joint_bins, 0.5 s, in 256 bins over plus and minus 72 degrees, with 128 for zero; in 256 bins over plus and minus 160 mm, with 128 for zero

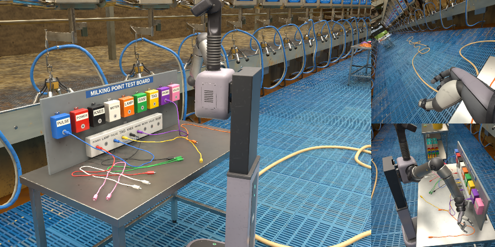R joints 148 36 -41 105 72 46 62, 293 -642 1028, 41 -83 -38, -89 -27 -37, 29, tips 13 10 105, 13 68 106, 5 37 62, -8 34 56. Torso joints 822. Base. Camera -410 1600 1530, 33 -90 -30, -94 -35 0

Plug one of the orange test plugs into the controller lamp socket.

123 167 138 87 194 177 130 93 128 128 128 128 128 128 128 128 128 128 128 128 128 128 128 128
